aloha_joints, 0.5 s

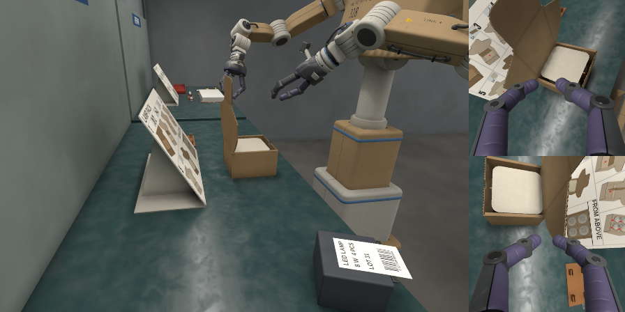R joints 53 31 -48 70 -67 -10 106, 507 -165 240, 25 57 -78, 96 -7 26, 14, tips 0 -15 146, 0 15 147. L joints 28 43 -43 122 -48 -37 141, 410 124 285, 53 -55 -65, -83 -50 -25, 22, tips 0 20 146, 0 -19 147. Torso joints 701. Base. Camera 684 876 422, -17 -91 -39, -98 18 2
[0.485, 0.750, -0.747, 2.129, -0.830, -0.642, 2.469, 0.17, 0.000, 0.020, 0.146, 0.000, -0.019, 0.147, 0.924, 0.536, -0.843, 1.214, -1.162, -0.167, 1.853, 0.11, 0.000, -0.015, 0.146, 0.000, 0.015, 0.147, 0.701, 0.000, 0.000, 0.000]

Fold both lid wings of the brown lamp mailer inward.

[0.942, 0.547, -0.875, 1.498, -1.224, -0.356, 2.278, 0.17, 0.000, 0.020, 0.146, 0.000, -0.019, 0.147, 1.100, 0.388, -0.933, 0.861, -1.221, -0.149, 1.804, 0.11, 0.000, -0.016, 0.145, 0.000, 0.015, 0.147, 0.701, 0.000, 0.000, 0.000]
